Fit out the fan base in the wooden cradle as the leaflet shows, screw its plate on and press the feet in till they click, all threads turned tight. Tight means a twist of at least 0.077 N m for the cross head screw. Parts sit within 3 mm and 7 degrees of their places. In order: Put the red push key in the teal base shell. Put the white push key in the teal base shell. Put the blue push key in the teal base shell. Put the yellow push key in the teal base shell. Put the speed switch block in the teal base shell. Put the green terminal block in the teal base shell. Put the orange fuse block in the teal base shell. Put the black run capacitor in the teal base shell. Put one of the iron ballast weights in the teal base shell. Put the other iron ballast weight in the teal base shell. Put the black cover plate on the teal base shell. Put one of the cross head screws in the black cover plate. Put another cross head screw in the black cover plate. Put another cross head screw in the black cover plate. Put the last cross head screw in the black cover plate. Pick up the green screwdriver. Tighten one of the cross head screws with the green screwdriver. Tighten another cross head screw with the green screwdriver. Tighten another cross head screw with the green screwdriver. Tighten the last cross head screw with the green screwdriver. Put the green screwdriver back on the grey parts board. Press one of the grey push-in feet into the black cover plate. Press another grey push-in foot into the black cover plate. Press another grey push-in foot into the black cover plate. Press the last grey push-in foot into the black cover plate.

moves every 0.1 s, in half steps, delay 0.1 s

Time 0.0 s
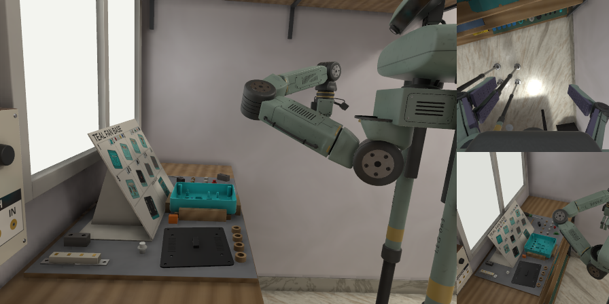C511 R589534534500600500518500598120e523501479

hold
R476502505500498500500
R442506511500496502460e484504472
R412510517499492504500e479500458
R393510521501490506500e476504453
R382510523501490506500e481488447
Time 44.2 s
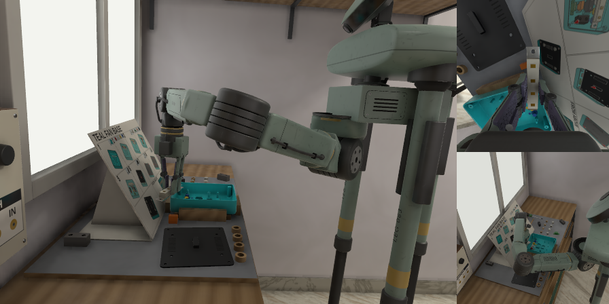C511 R463566469500600499402500520019e503508388

R526496604502464500500
R539506574502472500500
R540518540502478500500
R527534516502486500500
R509540504500494500500
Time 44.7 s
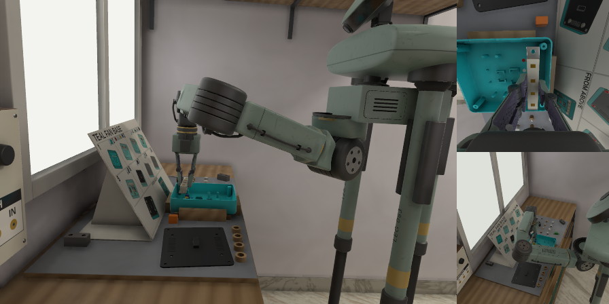C511 R472569486500600500400500495019e496505399

R502530500
hold
hold
hold
R498504500
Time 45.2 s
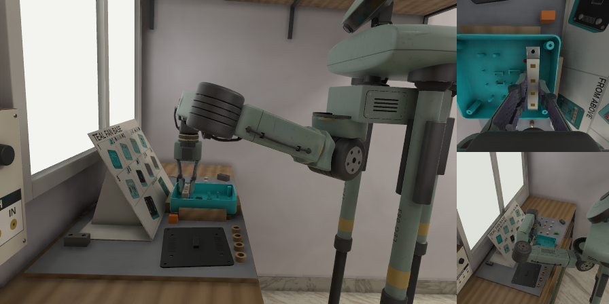C511 R472573486500600500400500495019e496506399

R498508500
R500512500
R500510500
R500506500
hold
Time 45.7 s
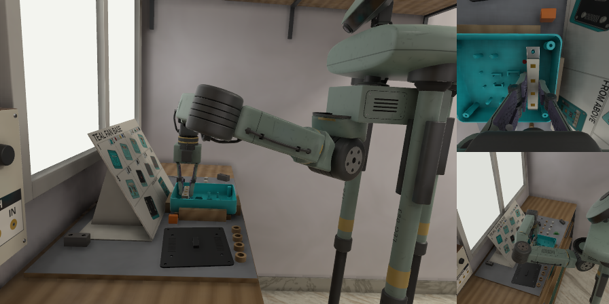C511 R472575486500600500400500495019e495508399

hold
hold
R500506500
R500514500498500500510
R500512500498500500509
hold
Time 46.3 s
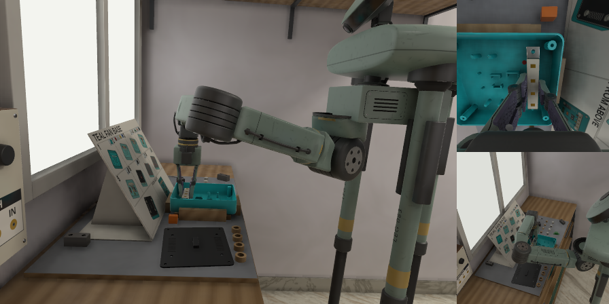C511 R472577486500600499400500495019e495508400

hold
hold
hold
hold
hold
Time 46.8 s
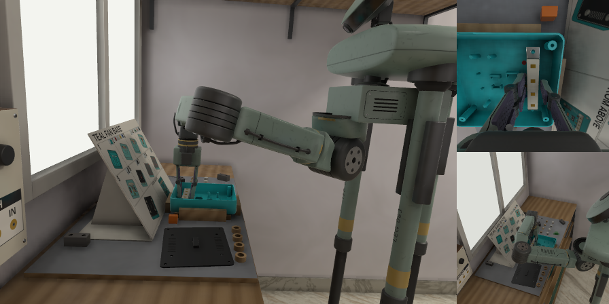C511 R472577486500600499400500495028e495508400

R500470500
R501442504500504500500
R512444519500516500500
R522464538500530500504
R536488566500546498500
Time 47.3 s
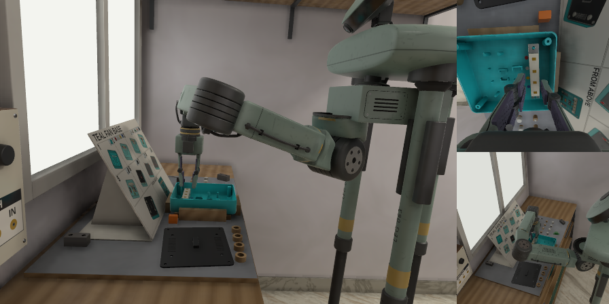C511 R474567490500600499400500506028e495504402

R548500587500560498500
R556504599500570500500
R556502599502572500500
R559500604502576500500
R558500599500574500500
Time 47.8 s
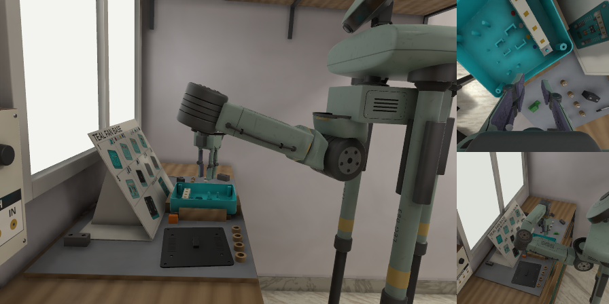C511 R488567515500600500423500564032e486507425

R554500594500570500500
R548504585502562498500
R536524566502554498500
R525548545500544500500
R512558521500530500500
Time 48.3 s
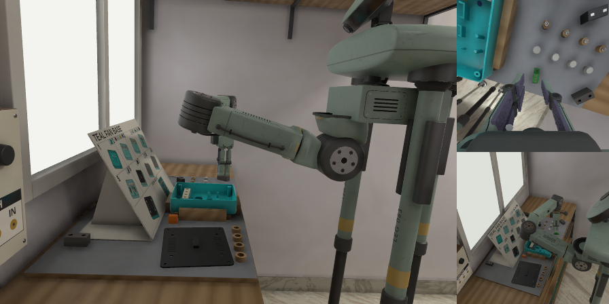C511 R500572535500600499469501595032e483512447

R503548505502516500500
R500528498
hold
hold
hold
R500510500500498500500
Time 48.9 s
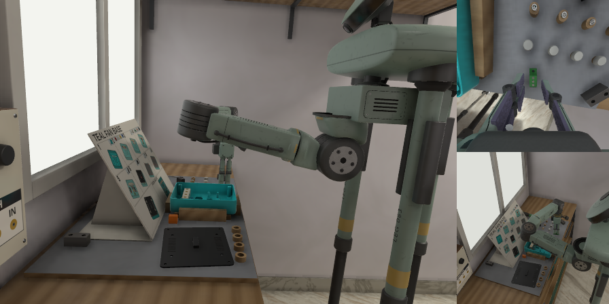C511 R500579536500600500475500597032e483516447

R500520500500496500500
R500524500
R498518502500498500500
hold
R500502500
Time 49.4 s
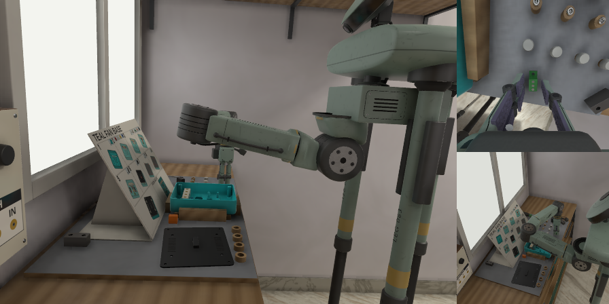C511 R500584536500600500473500596032e482518448

R500500500500500500476
R500500500
hold
hold
hold
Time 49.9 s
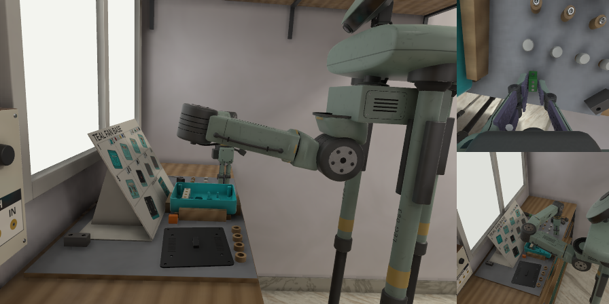C511 R500584536500600500473500596016e482518448

hold
hold
hold
hold
hold
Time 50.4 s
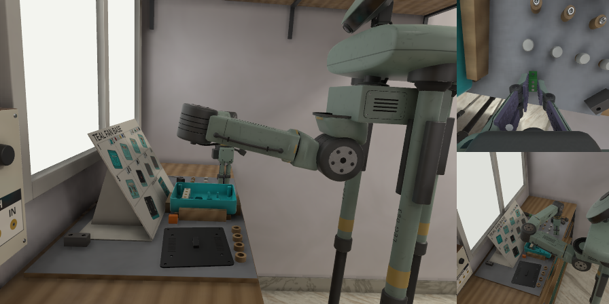C511 R500584536500600500473500596015e482518448

R500468498500490500500
R499436494500476500500
R499424477500464500500
R500438457500456500500
R499458430500446500500
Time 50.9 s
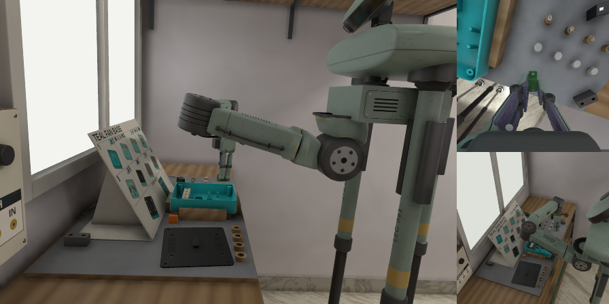C511 R500570531499600500451500587015e484509442

R498474407500438500500
R498480393500432498500
R499482389498428498500
R498478393498430500500
R499476395498432500500e540494396
